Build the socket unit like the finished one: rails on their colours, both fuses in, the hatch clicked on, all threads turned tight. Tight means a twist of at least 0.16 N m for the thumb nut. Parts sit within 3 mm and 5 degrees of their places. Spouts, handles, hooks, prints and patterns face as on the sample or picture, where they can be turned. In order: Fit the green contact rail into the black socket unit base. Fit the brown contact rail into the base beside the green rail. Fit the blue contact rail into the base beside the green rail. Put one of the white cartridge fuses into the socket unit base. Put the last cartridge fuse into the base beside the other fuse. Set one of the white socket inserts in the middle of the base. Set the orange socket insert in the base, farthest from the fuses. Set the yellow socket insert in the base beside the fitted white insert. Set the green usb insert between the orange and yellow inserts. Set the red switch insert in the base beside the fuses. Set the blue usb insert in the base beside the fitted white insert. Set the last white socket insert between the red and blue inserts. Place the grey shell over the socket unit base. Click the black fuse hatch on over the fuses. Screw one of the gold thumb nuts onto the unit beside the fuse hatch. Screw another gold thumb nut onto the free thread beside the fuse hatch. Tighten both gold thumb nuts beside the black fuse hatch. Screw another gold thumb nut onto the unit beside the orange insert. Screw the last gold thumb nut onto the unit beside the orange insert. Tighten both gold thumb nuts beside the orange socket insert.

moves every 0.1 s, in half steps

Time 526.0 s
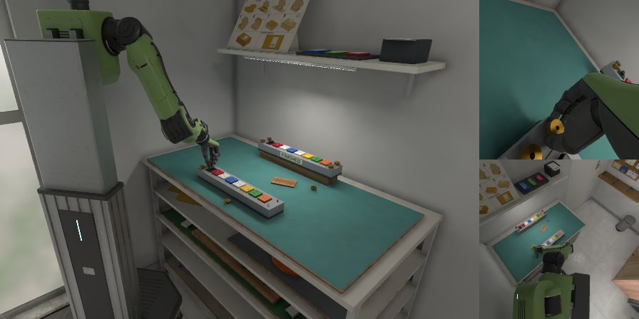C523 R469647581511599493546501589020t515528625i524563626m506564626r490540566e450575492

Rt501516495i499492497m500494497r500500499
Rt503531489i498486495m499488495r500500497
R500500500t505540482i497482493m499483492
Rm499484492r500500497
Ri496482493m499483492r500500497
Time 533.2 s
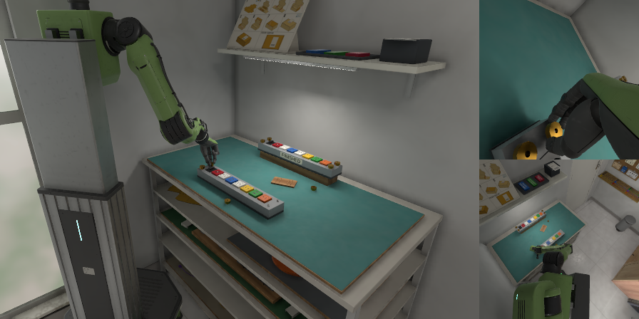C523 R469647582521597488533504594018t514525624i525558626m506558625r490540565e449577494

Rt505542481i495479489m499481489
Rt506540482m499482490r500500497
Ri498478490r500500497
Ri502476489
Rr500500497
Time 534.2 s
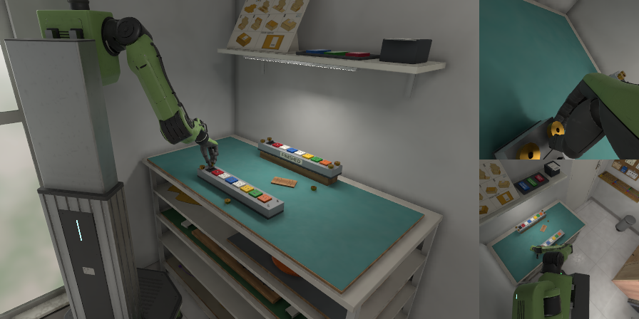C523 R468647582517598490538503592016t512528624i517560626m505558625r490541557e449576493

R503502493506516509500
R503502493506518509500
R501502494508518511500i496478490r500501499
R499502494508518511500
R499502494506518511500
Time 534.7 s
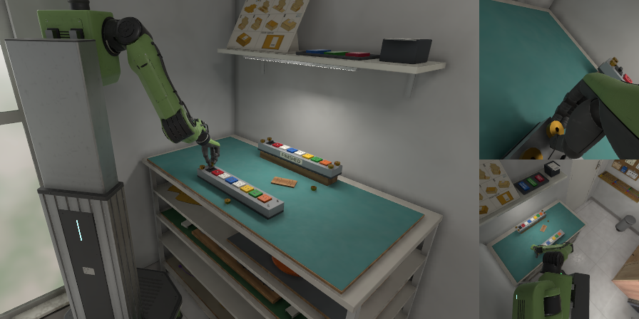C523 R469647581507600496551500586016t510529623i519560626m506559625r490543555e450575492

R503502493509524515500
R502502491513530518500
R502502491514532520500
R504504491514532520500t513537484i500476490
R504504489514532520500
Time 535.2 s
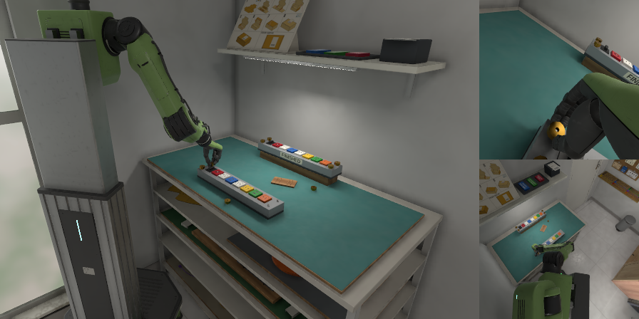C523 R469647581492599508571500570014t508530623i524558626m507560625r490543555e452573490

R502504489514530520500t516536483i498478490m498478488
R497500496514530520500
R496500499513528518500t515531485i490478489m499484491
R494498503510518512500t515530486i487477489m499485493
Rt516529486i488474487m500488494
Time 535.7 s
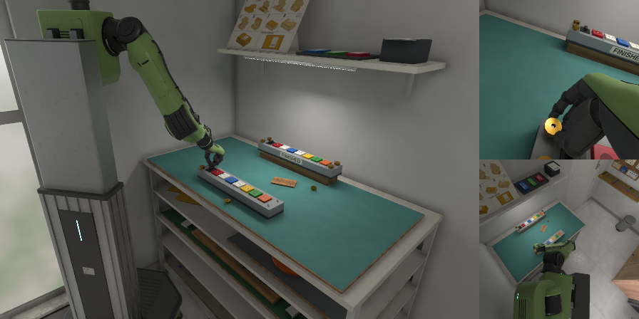C523 R470647579481596521584505554005t509536621i526561627m505550622r490543555e454570488

Rt517529486i493469485m501492496
hold
R496498503500500500500
hold
Ri495471485m498492494
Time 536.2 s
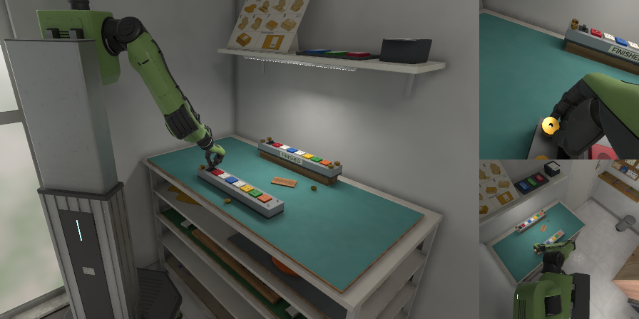C523 R471648579482596520584505554004t511536621i524561626m506549621r490543555e455570488

hold
R500500500500500500500
hold
Rt516529486i496473487
hold
Rt515528487i496476489m503491495
Rt508514495i498487495m502495497
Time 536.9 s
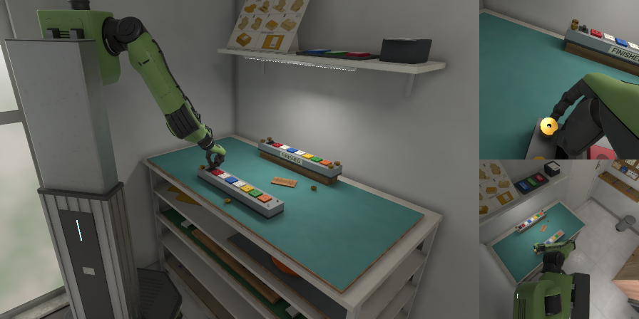C523 R471648579482596520584505554003t512536622i525559626m502549621r490543555e455569488

Rt499500500i499500500m500501500
Rt499499500i498502500m500502500
Rt500497500i499502500m499503500
Rt501496500i499502499m499504500
Rt503492501i500506499m499510502r500499503
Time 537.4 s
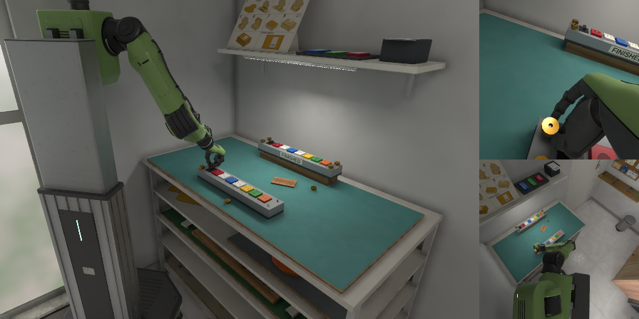C523 R471648579482596520584505554012t511532622i523563626m502553621r490543555e455570488

Rt504491502i500507499m501512503r500499505
Rt503494502i501504500m502512503r500499505
Rt502498501m503512504r500499506
R500502500t501501501m504511504r500499505
Ri500499500m504510504r500499505
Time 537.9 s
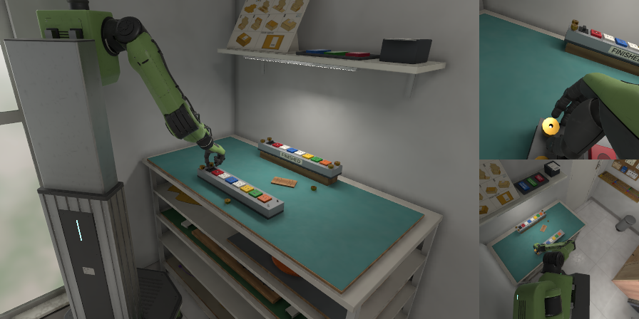C523 R471647579482596520584505554027t515525624i524568625m506565624r490541564e455570488

Rm504510503
Rm503509503
Rm502509503
Rm499499500
Rm498495499
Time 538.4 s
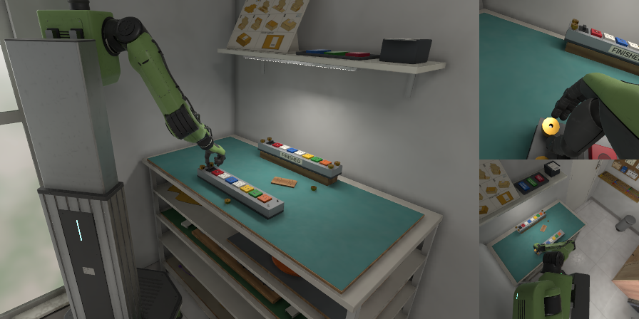C523 R471648579482596520584505554030t515526625i524568625m508573626r490540566e455570488

Rt500499500m498495499
R491496508499494496500
R479490520494482491500m499499499
R477490520489476486500
R486496513487474484500
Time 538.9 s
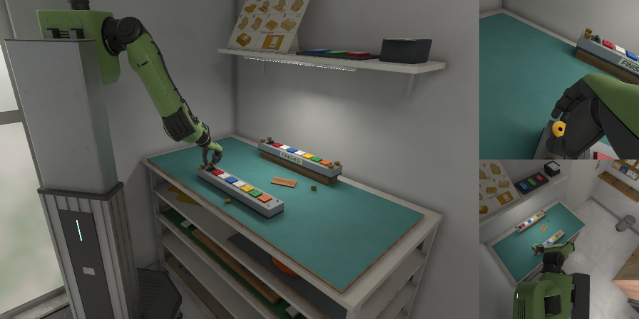C523 R468646582486598514578502562028t515525625i524568625m506569625r490540566e452572489

R495500505487474482500
R498500502487472482500
R496500503487472482500
R494500503487472484500
R494500503487472484500
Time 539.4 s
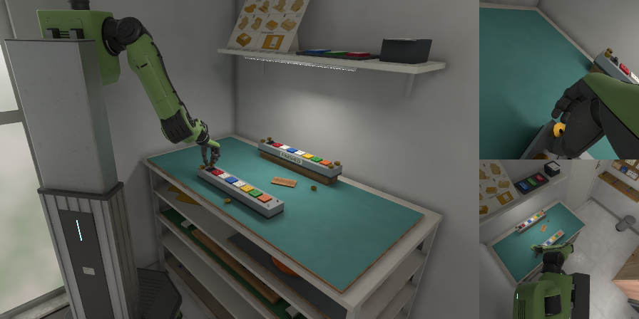C523 R467646582502600498557500582028t515525625i524568625m506569625r490540566e450575492

R496500503487472482500
R496500501490478488500
R498502500495490495500
hold
hold
Rt502500500
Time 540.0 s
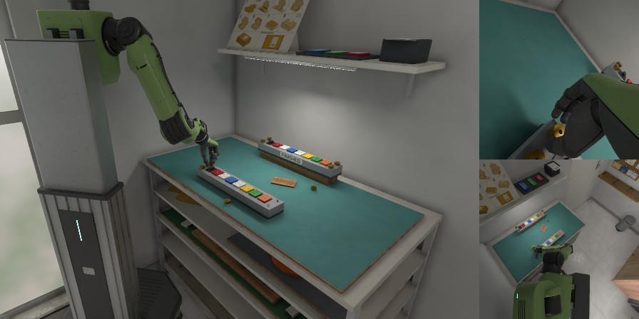C523 R467647582510599493547502588028t515525625i524568625m506569625r490540566e449576493

Rt507499500
hold
hold
hold
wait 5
R505500495
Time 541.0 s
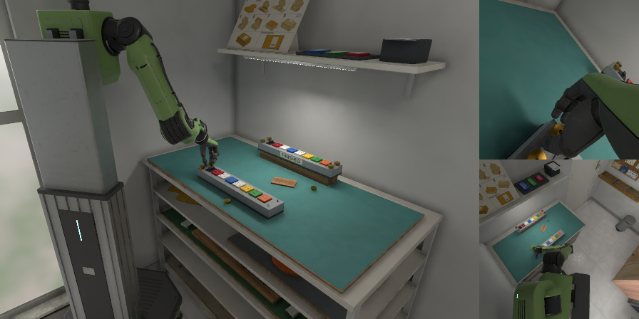C523 R467647582510599493547501588029t521524625i524568625m506569625r490540566e449576493

R508502490
R507502493
hold
hold
hold
Rt498517500i498493501m498491501
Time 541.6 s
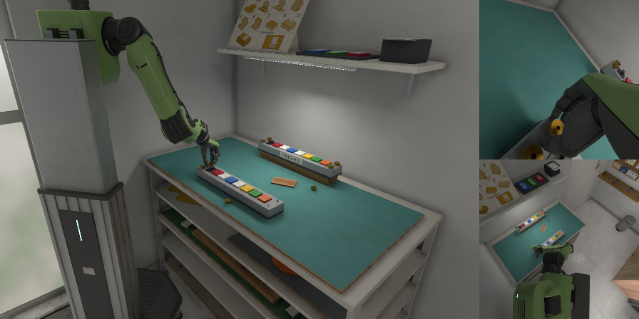C523 R468647581510599493547501588029t521524625i524568625m506568625r490540566e450575492

Rt499527494i498484495m498485493
R500500500500500500500t501529492i498484495m499485493
Rt501536484i498484494m500485492
Ri498485494m501486492
hold
R502498502t499534484i498484494m501485492
Rm501485492
Rt498533484
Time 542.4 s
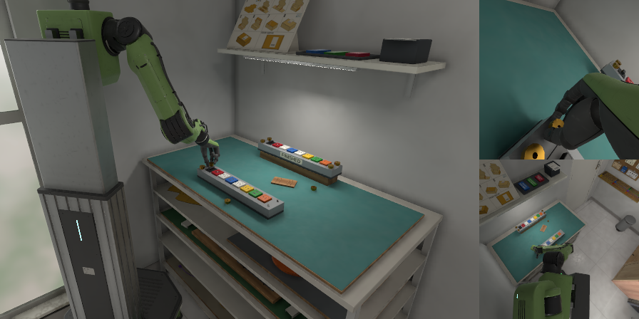C523 R468647581510599493547501588013t521535625i522563625m503562623r490540566e449575492

hold
hold
R506498501505512505500
R510498498510524512500
R510498498513530516500
R509498496513530518500
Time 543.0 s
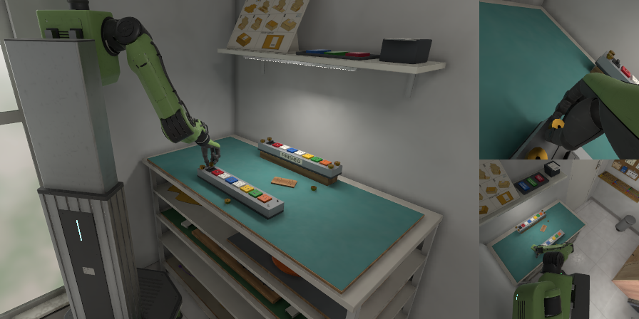C523 R468647581502600498558500581014t519534625i521562625m504563623r490540566e451574491

R511498496515530518500
R511500496513530518500
R511500494513528518500
R511500492513528518500
R511500492513528518500
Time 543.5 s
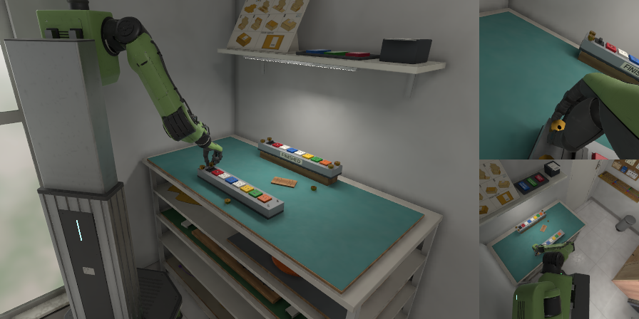C523 R468647581487598514577502564015t515532625i522561625m504563623r490540566e453572489

R509500492511528516500
R509500494506518511500t509534484
Rt512534484
Rt515534484i498488495
Rt515534484
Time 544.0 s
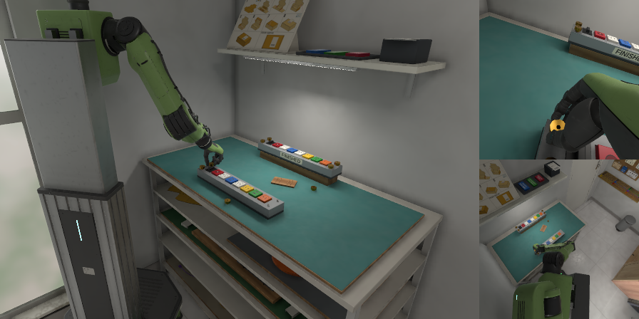C523 R469647581481596521584504555015t518532625i522562625m504561622r490540566e453571488

Rt512512497i499498500m501491499
Rt513523492m501486492
Rt503508498i500500501
Rt500499501m501489493
R497498496500502500500t497494503i500500501m501493496
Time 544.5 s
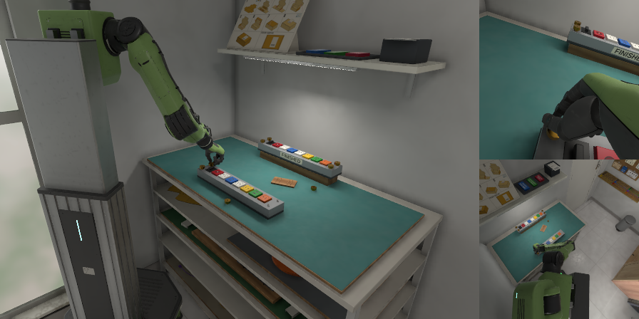C523 R470647581481596521584505554000t534549620i522562626m504556620r490540566e454571488

Rt493495503m501494497
Rt491497502i499497500m500497498
hold
R497498496
Rt493503499m501494496
Rt493508497m501491495
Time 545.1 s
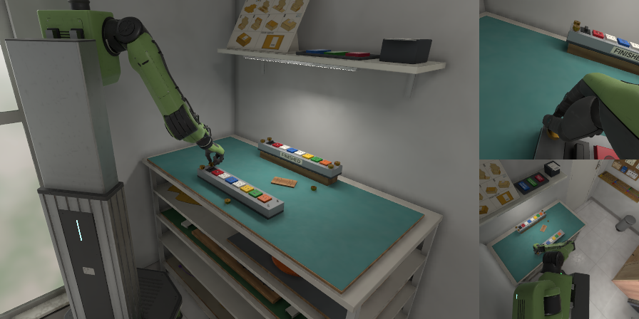C523 R470647581481596521584505554000t533549620i521563627m504557621r490540566e454571488

Rt492511496i499498500m501490494
Rt491513495m501489493
R498498498t490510496
R498492498t490509496
R498484498500502500500
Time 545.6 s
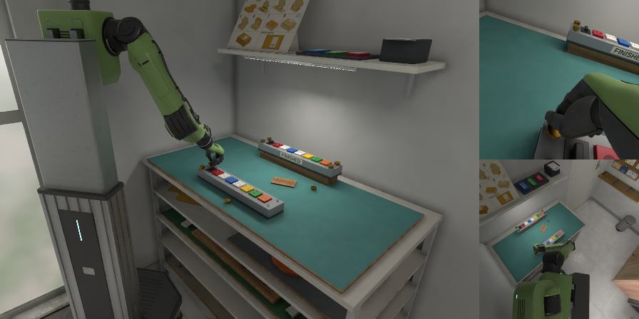C523 R469647580481596521584505553000t531557617i520563627m505558622r490540566e454571488

R498474498
R496468499502502500500t500505497
R498472500
R498480502
hold
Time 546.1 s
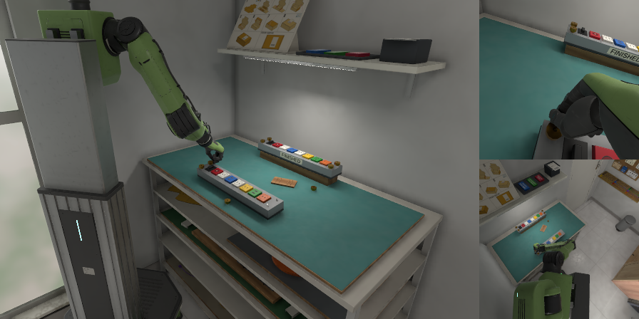C523 R469644580481596521585506552000t529560616i520564628m505557622r490540566e455569487

Rm500494495
R496498499500500500500
R496498499
hold
Rm500491494
Rm500495497
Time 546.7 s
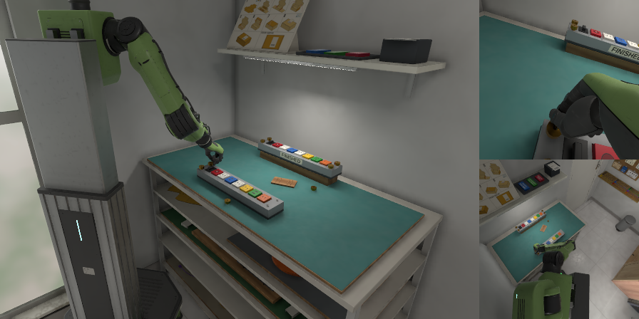C523 R469646580480596521585506552000t529560615i520565628m505559623r490540566e454570487

Rt496496502i502495499m501498501
R500480500t488467509i504502498m501508502
R500468502i504504497m502510500
R499476496500502498500t490472505m501509499
Ri501503500m500503500
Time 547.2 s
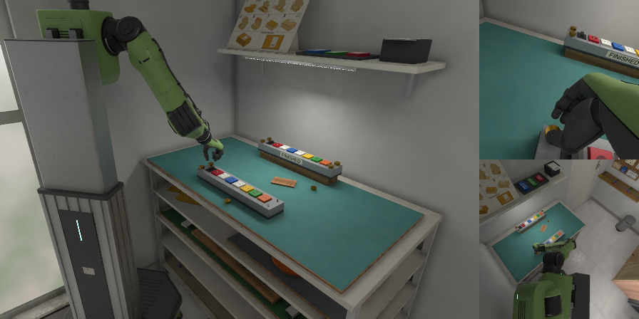C523 R468641580481596522585505552024t517530624i524568625m507570625r490540566e457567487

Rt498495500m500499500
R502502500
hold
hold
hold
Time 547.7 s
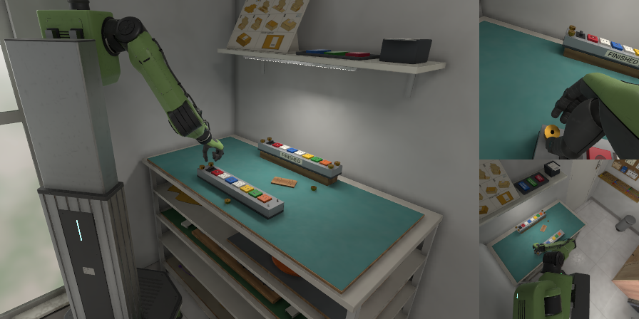C523 R469641580481596522586505551029t515525624i524569626m507569625r490540566e457567487

hold
R502500500
hold
hold
R498506498497494496500
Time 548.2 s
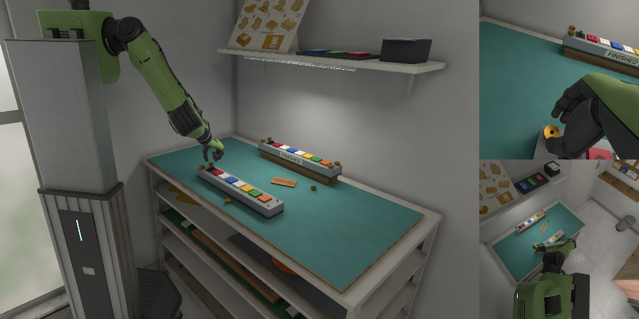C523 R469641580481596522586505551029t515525624i524569626m507569625r490540566e457567487

R495510497497488494500
R493506495497484492500
R491502494494480491500
R489500494494480491500
R487500494494480491500
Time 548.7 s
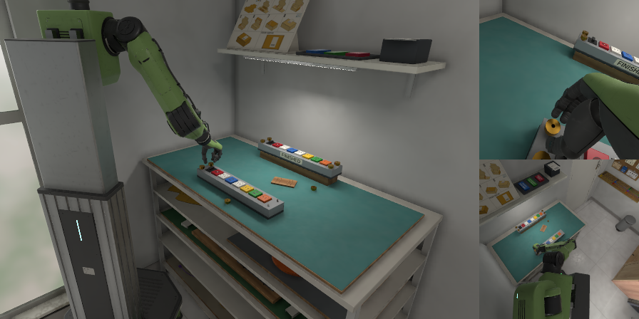C523 R468643578485598515578502563029t515525624i524569626m507569625r490540566e456567486

R487500494494480491500
R489500494494480489500
R489498494494480489500
R488498492494480489500
R486500492492480489500
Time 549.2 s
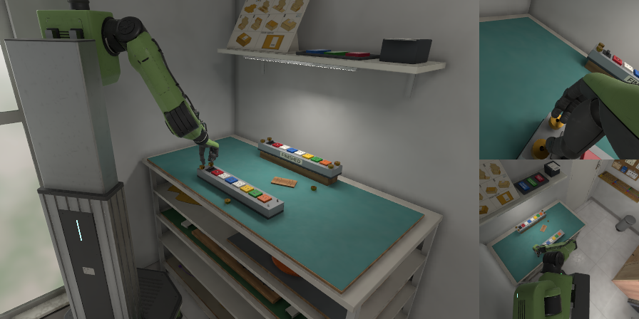C523 R465642576493600507563500578029t515525624i524569626m507569625r490540566e455567485

R487500494492480489500
R487500494494480491500
R487500494494480491500
R486500492494480489500
R488500492492480489500
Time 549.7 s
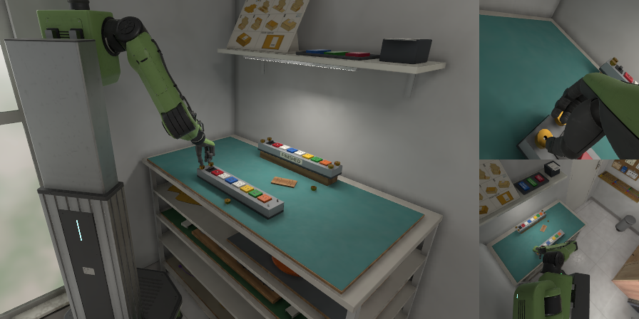C523 R461643574502600500547499588029t515525624i524569626m507569625r490540566e453568483

R488500492492480489500
R486500492494482491500
R487500494494484491500
R491500496495486493500
R495500497497492496500
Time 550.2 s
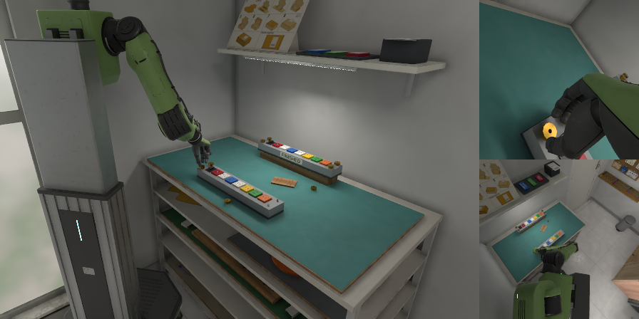C523 R459643573512599495532501595029t515525624i524569626m507569625r490540566e450569482

hold
hold
R500500500500500500500
hold
R498506500
R498512500
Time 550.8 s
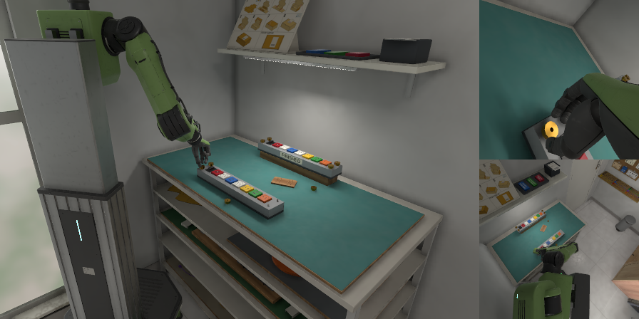C523 R459644572512599494531502595029t515525624i524569626m507569625r490540566e449569482

R498516500
R498516500
R500512500
R500506500
hold
